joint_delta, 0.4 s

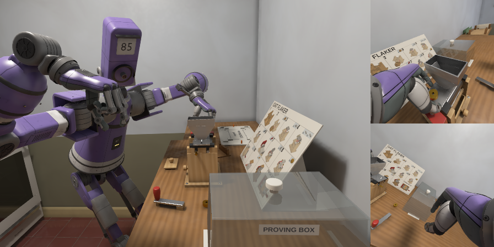R joints 112 75 -36 102 95 -86 4, 487 -340 319, 18 9 -98, 89 41 20, 17, tips 15 24 124, 15 69 125, 7 43 74, -10 40 66. L joints 139 61 -92 132 75 -65 82, 465 103 182, 0 -35 -93, -100 4 -2, 30, tips 15 -15 125, 15 -78 126, 6 -43 74, -10 -40 65. Torso joints 370. Base. Camera 911 -657 437, -55 79 -25, 83 56 -6

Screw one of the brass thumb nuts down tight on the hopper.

R500500500500500501500499t500500500i500499500m500499499r500500500 L554373475508467279778501t500500500i500500500m500499499r500500501 B500500500
